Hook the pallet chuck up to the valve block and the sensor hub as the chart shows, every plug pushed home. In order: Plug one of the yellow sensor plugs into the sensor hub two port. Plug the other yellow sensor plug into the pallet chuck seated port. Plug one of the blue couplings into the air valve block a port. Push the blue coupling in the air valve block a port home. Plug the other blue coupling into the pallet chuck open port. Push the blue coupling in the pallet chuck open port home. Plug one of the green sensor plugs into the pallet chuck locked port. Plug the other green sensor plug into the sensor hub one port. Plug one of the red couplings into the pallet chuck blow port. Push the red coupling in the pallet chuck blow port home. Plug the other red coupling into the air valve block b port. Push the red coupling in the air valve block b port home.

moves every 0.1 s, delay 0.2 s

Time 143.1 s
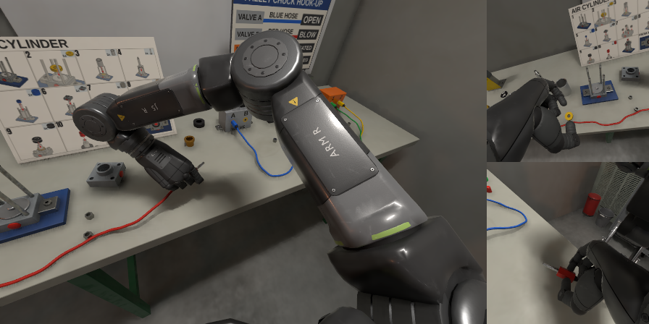C545 R476596331524591533581500441004t518533606i518559608m506545562r490543556l478542551e513527322 L393548256523595521567500426017t517475606i517430608m507457574r490460566l478461560e383540160 E467536

B504454458
R506500504499500501500 B505445450
B506443449
B505448452
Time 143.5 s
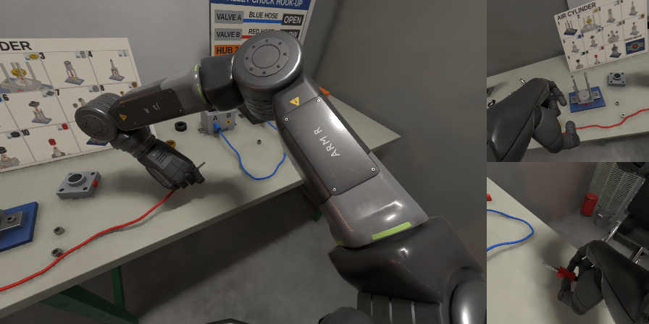C544 R477596332524591533581500441004t518533606i518559608m506545562r490543556l478542551e515527324 L394549257524595521568500426017t517475606i517430608m507457574r490460566l478461560e384540162 E467536

B504460462
B502476477
hold
hold
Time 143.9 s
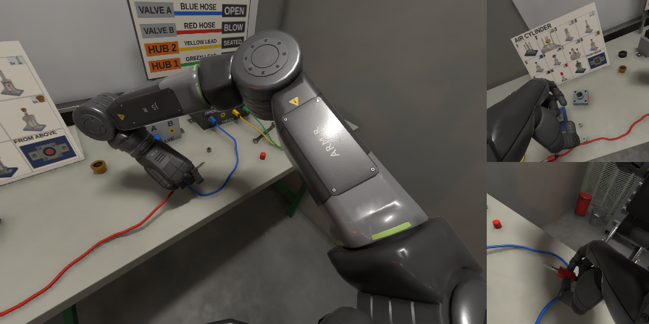C545 R476596330523592532581500441004t518533606i518559608m506545562r490543556l478542551e512527321 L393548256523595520567500426017t517475606i517430608m507457574r490460566l478461560e381540158 E467536

hold
hold
hold
hold
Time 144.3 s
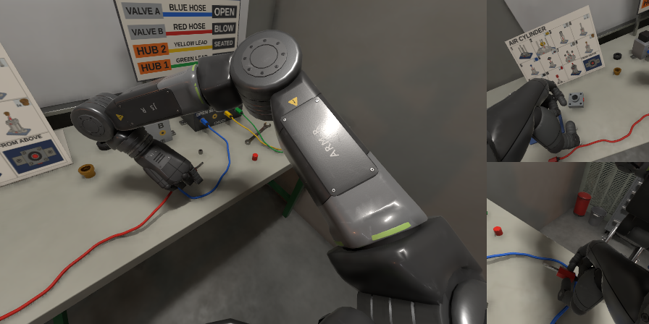C545 R476596331524591533581500441004t518533606i518559608m506545562r490543556l478542551e513527323 L393549256523595521568500426017t517475606i517430608m507457574r490460566l478461560e383541160 E467536

hold
hold
hold
hold
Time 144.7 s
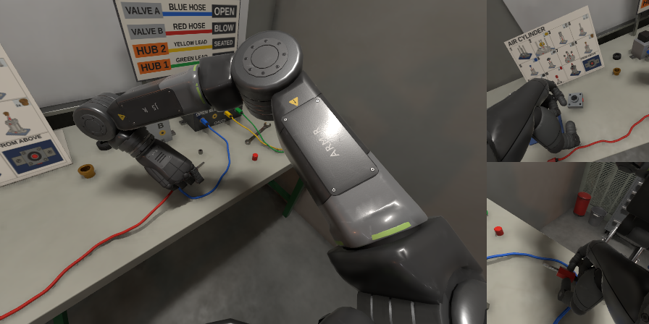C545 R476596331524591533581500441004t518533606i518559608m506545562r490543556l478542551e513527322 L393548256523595521567500426017t517475606i517430608m507457574r490460566l478461560e382540160 E467536

hold
R507497513499492501500
R512495525499484501500
R516494533499479501500
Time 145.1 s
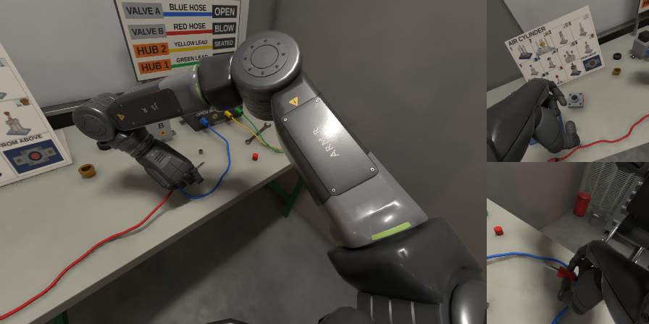C545 R476596331524591533581500441004t518533606i518559608m506545562r490543556l478542551e513527322 L393548256523595521567500426017t517475606i517430608m507457574r490460566l478461560e383540160 E467536

R516494534499478501500t499507496i501492497
R516493534498478501500
R516493534498478501500t499506496i501493497
R516493534499478501500t500506496
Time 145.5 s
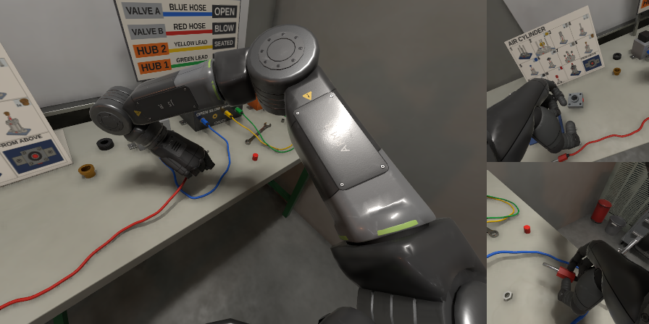C545 R480595342514592536592500462004t518533606i518559608m506545562r490543556l478542551e519525325 L393548256523595521567500426017t517475606i517430608m507457574r490460566l478461560e383540160 E467536

R516494534499478501500t501507495i502492496
R516494534499478500500t501506496
R516494534499478501500i501493497
R515495534499478501500t500507496i501492497
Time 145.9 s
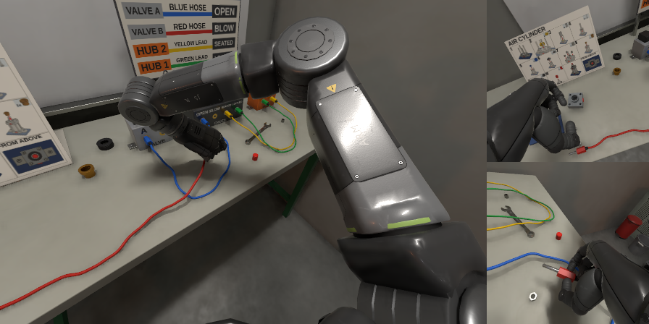C545 R485593355503593536600501490004t517533606i518559608m506545562r490543556l478542551e529522327 L393548256523595521567500426017t517475606i517430608m507457574r490460566l478461560e383541160 E467536

R515497534499478501500t500508495i501490496e528496503
R515499533498478500500t500506496i501493497e526497502
R515501532498478500500t500508495i501491496e531506505
R515502532499478500500t501509494i502490495e533513507
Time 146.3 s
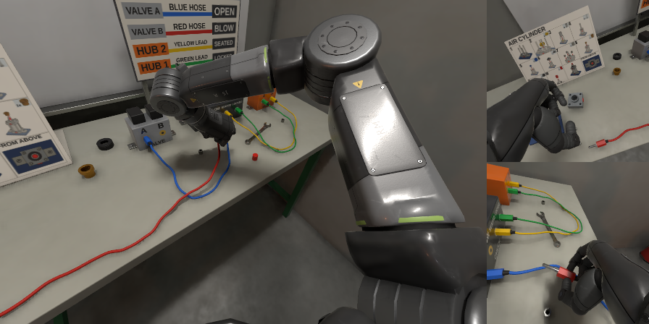C545 R490591369492594533598502519004t518533606i518559608m506545562r490543556l478542551e540521329 L393548256523595521567500426017t517475606i517430608m507457574r490460566l478461560e382541160 E467536

R514504531499478500500t501511494i503488494e534517507
R512506531499479500500t501510494i502489494e529518506
R509511528499481500500t501511494e521517505
R502517525499487501500t501512493i500487493e508517504
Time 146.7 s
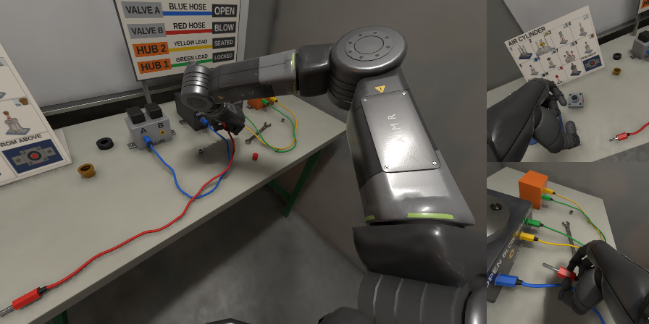C545 R495592381483595527588502547003t518533606i520559608m506545562r490543556l478542551e552524331 L393548256523595521567500426017t517475606i517430608m507457574r490460566l478461560e382541160 E467536

R497521520500493501500t501514492i503486493 L501499500
R496516512t501515491i503485492
R498506505
Rt501510494i502489495
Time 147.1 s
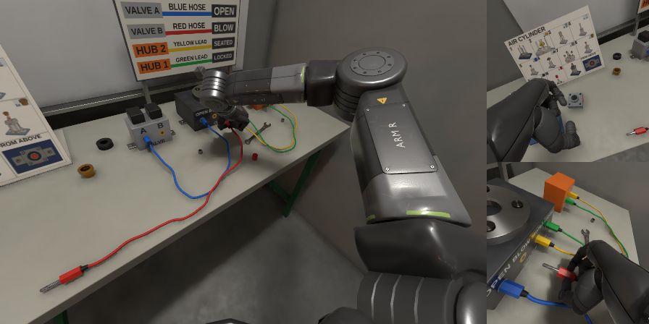C545 R496598391478595521578504563003t518533606i518558608m506545562r490543556l478542551e556530332 L393548256523595521567500426017t517475606i517430608m507457574r490460566l478461560e382540160 E467536

Rt501506496i501493497
hold
hold
R494499508499501499500
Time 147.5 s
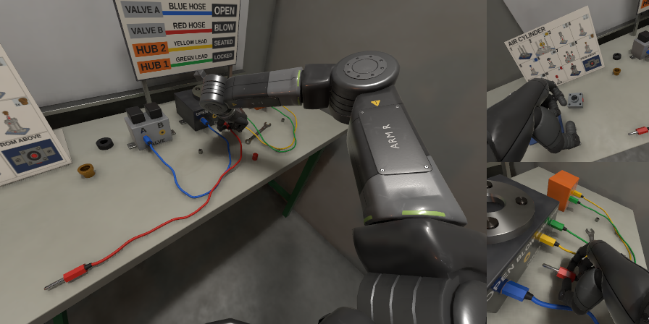C545 R496600392478595522577503563003t518533606i518559608m506545562r490543556l478542551e555531333 L393548256523595521567500426017t517475606i517430608m507457574r490460566l478461560e382540160 E467536

R487499515t500507496i501491496
R485499517499501499500
R489499512t500508495i502490495
R492498510t500510494i502488494
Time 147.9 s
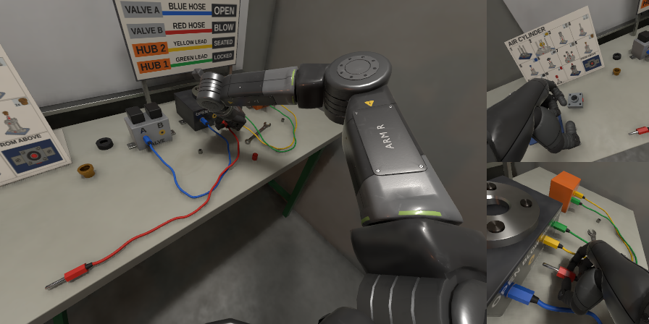C545 R493600395479595521578503562004t518533606i518559608m506545562r490543556l478542551e551532333 L393548256523595521567500426017t517475606i517430608m507457574r490460566l478461560e382540160 E467536

R494498508500500500500t500507495i502491495
R493499508
R493498508i502491496
Rt501509495i502489495
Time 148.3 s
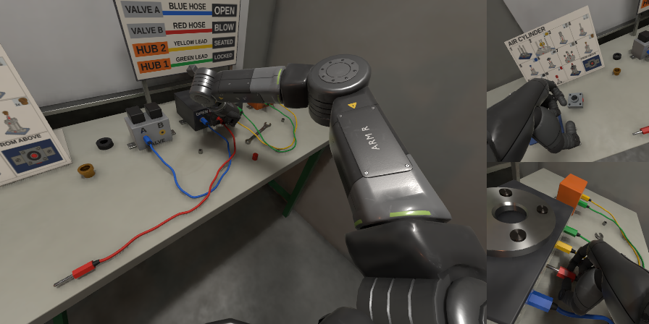C545 R490600399480596521578503562003t518533606i518559608m506545562r490543556l478542551e545534333 L393548256523595521567500426017t517475606i517430608m507457574r490460566l478461560e382540160 E467536

Rt501511494i502487493
R499499501t502513493i503485492
Rt502515492i503484491
Rt503516490i504482489
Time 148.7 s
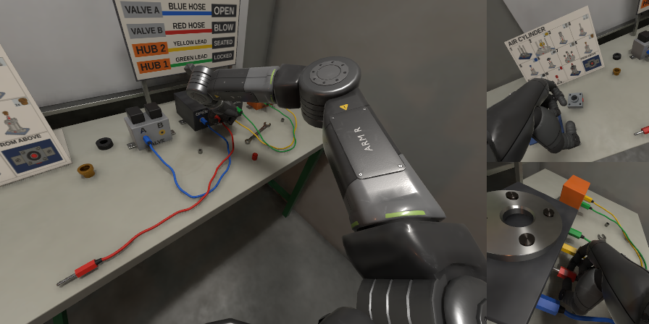C545 R488600401480596521579503562003t517534606i518559608m506545562r490543556l478542551e542535334 L393548256523595521567500426017t517475606i517430608m507457574r490460566l478461560e382540160 E467536

Rt502509496i502491496
Rt500499500i499500500
R500499500i500501500
R501499499t500498500i500501500
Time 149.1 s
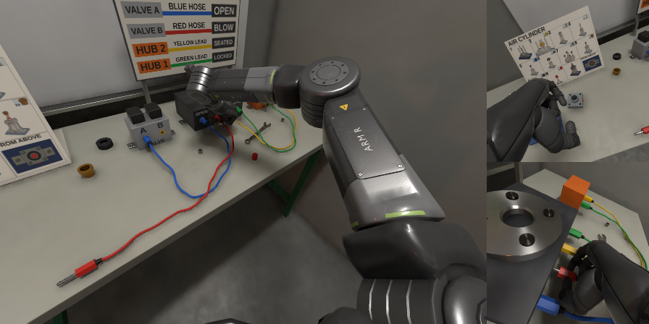C545 R488600401480596521579503562003t517534605i519559608m506545562r490543556l478542551e542535334 L393548256523595521567500426017t517475606i517430608m507457574r490460566l478461560e382540160 E467536

R503499498t500498500i500501499
R505499495t500497501i499502499
R508499491t500493501i499506499m500499504r500499504l500499503
R513499485501499501500t500495500i499505500m500499506
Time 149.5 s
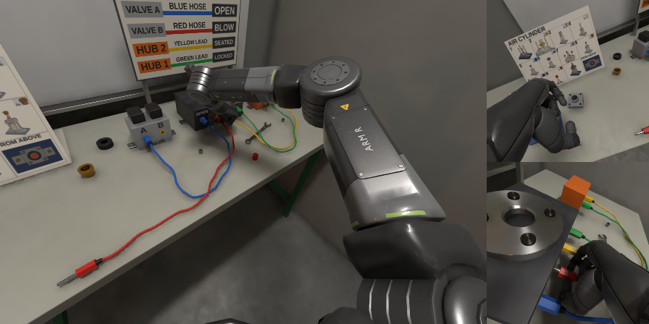C545 R488600401479596521578503562006t516532606i518561608m506545562r490543556l478542551e543535333 L393548256523595521567500426017t517475606i517430608m507457574r490460566l478461560e382540160 E467536

R513499486t501498500m500500506r500498506l501498506
R509499491t501501500m500500506r500500504l500499503
R503499497500500501500m500500505r500501503l500500503
Rm500499504r500500502l500500502
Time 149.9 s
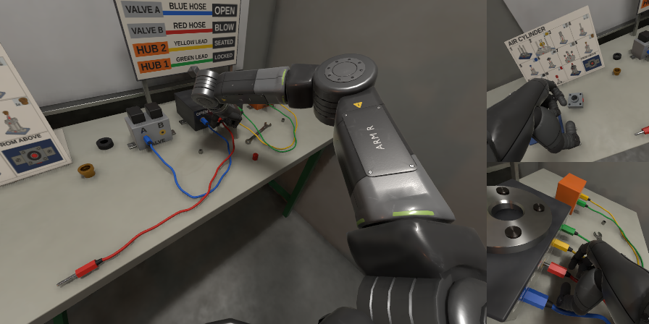C545 R492600397478595522578503563014t517526606i517567608m506544568r490541560l478540555e549533333 L393548256523595521567500426017t517475606i517430608m507457574r490460566l478461560e382540160 E467536

hold
Rr500499501
Rr500499501l501500501
Rr500499501
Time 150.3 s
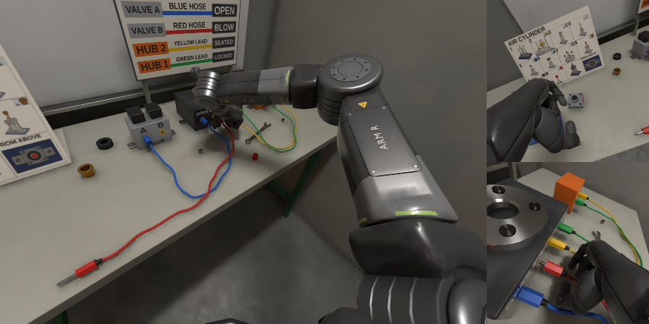C545 R492600396478595522578504563013t517527606i517567608m506543574r490541564l478540558e550533333 L393548256523595521567500426017t517475606i517430608m507457574r490460566l478461560e382540160 E467536

R501498500r500500501
Rr500500501l500499501
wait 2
R501499500t500503500i500497500
Rt500505500i500495500
R500499501
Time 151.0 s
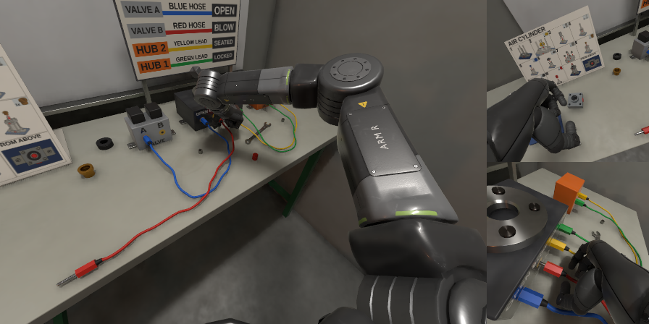C545 R492600396478595522578504563012t517527606i517567608m506543574r490540566l478539560e550533333 L393548256523595521567500426017t517475606i517430608m507457574r490460566l478461560e382540160 E467536

Ri501495500
R499499501i501495500
Rt500501500i500495500
R500499501t500502500i500495500
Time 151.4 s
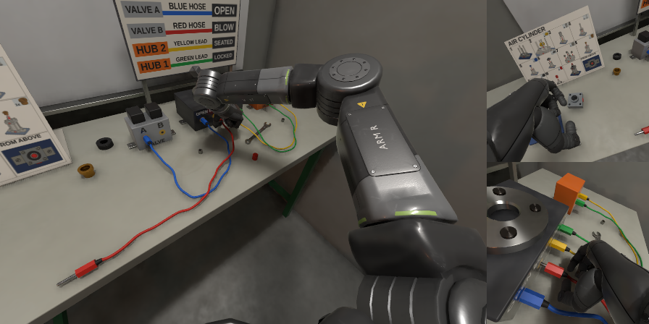C545 R492600397478595522578504563005t517532606i518561608m506543574r490540566l478539560e550533333 L393548256523595521567500426017t517475606i517430608m507457574r490460566l478461560e382540160 E467536

R500499501t500503500i500495500
R497499503t500504500i501495500
R495499505i500497500
R493499508t500500499i500498499
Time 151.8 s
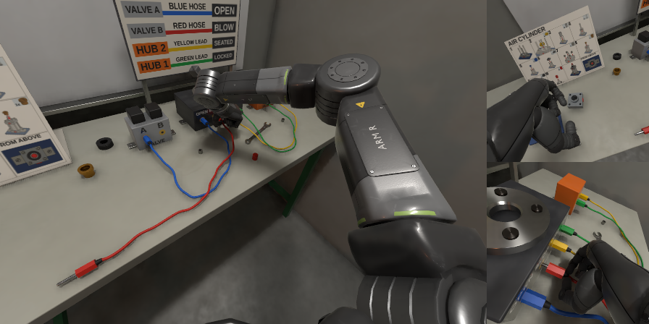C545 R491600397478595522578504563000t517535607i519555608m506543574r490540566l478539560e549533333 L393548256523595521567500426017t517475606i517430608m507457574r490460566l478461560e382540160 E467536

R491498509t502506496i502492495m500500499r500500499l500500499
R488497512t503512493i503487492m500500497r500500497l501500497
R485497513t503516491i504484489m500500497
R489499510m500500497r500500497l501501497
